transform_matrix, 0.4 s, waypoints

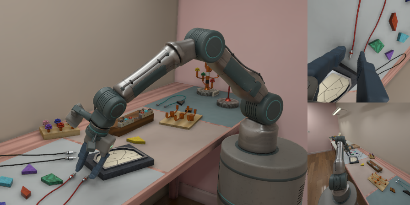R 429 614 52, 39 9 -92, 89 20 40, 36. Base. Camera -300 1431 604, 48 -83 -29, -86 -51 3
matrix: -0.220 0.894 0.391 0.429 0.975 0.201 0.089 0.614 0.001 0.401 -0.916 0.052; gripper: 0.036
base: 0.000 0.000 0.000

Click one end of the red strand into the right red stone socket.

matrix: -0.203 0.894 0.400 0.430 0.979 0.189 0.075 0.613 -0.009 0.407 -0.913 0.047
